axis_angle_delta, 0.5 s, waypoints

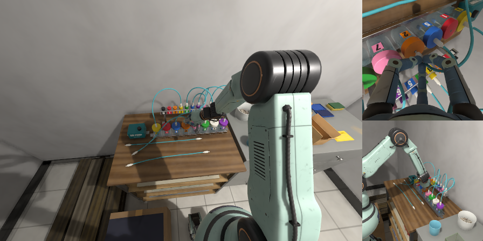R 555 111 935, 42 52 -75, 50 56 66, 3, tips 0 -10 144, 10 3 144, -8 3 144. Base. Head -6 50. Camera 46 202 1552, 64 -7 -77, -11 -99 0

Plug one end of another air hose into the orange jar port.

position: 0.0 0.0 -0.6; rotation: -0.38 0.92 -0.03 0.1; gripper: 0.0; thumb: 0.0 0.4 -0.2; index: -1.4 -0.4 -0.8; middle: 1.4 -0.5 -0.8
base: 0.0 0.0 0.0
